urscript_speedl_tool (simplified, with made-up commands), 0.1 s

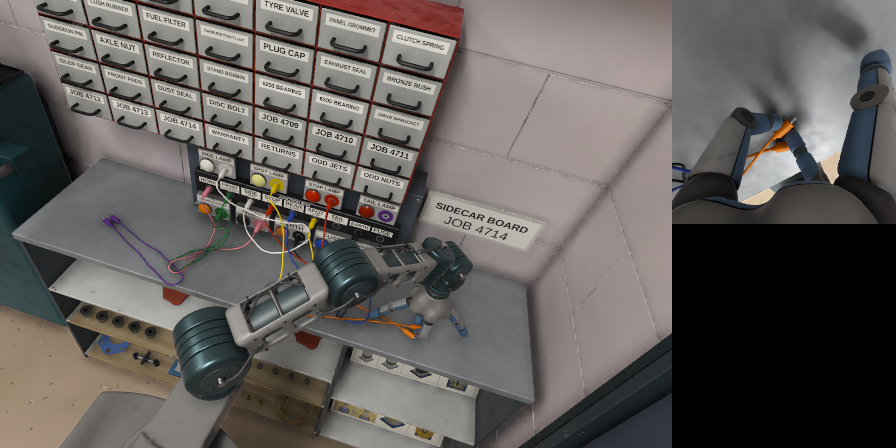R 350 927 593, 1 100 0, -14 0 -99, 13, tips 0 -16 157, 118 0 143, 0 15 157, -120 0 141. Base. Camera 1644, 10 70 71, 99 -14 0

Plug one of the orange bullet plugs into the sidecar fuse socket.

speedl(in_tool([-0.005, 0.000, -0.004, 0.00, 0.00, 0.00]), a=5)
rq_move(226)
set_thumb([0.000, 0.000, 0.000])
set_index([0.000, 0.000, 0.000])
set_middle([0.000, 0.011, 0.004])
set_ring([-0.015, 0.000, -0.009])
set_base([0.000, 0.000, 0.00])
